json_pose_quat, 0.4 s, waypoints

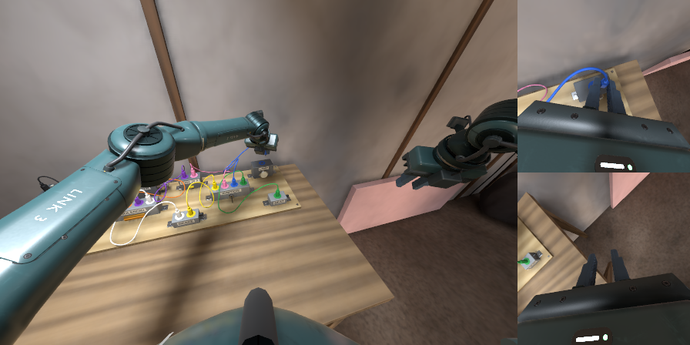R 444 -383 214, 42 -10 -90, -26 -97 -1, 26. L 722 -28 144, 61 -17 -77, -27 -96 0, 13. Base. Head 0 38. Camera 116 0 506, 79 0 -62, 0 -100 0
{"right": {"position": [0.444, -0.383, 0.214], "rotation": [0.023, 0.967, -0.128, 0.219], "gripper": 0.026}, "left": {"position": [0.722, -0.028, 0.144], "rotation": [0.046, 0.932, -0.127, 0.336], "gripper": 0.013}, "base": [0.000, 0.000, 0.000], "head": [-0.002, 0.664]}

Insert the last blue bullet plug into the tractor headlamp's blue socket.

{"left": {"position": [0.726, -0.012, 0.121], "rotation": [0.045, 0.932, -0.127, 0.335], "gripper": 0.000}}
